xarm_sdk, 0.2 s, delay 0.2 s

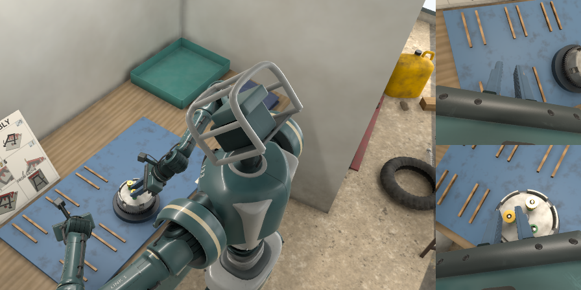R 407 26 970, 53 41 -74, 62 -79 0, 23. L 457 263 998, 59 -30 -75, -44 -90 1, 21. Base. Camera -285 737 2233, 34 -61 -72, -82 -56 9
right.set_servo_cartesian([406.6, 26.0, 970.0, 179.7, -42.2, 38.4])
right.set_gripper_position(179)
left.set_servo_cartesian([456.8, 262.9, 997.5, 179.4, -41.1, -25.8])
left.set_gripper_position(159)
base.move(0.0, 0.0, 0.0)

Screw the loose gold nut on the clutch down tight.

right.set_servo_cartesian([407.1, 27.3, 968.7, 179.7, -25.5, 38.4])
right.set_gripper_position(263)
left.set_servo_cartesian([457.0, 263.3, 997.3, 179.4, -41.1, -25.8])
